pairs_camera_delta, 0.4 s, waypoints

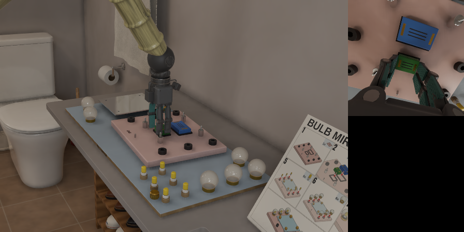R -49 32 1466, -3 92 38, 44 36 -83, 49. Camera 652, 4 -92 -38

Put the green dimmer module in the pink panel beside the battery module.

position x=-1 y=+14 z=+6 rotation rx=-0.2 ry=-0.1 rz=+0.3 grip=-9
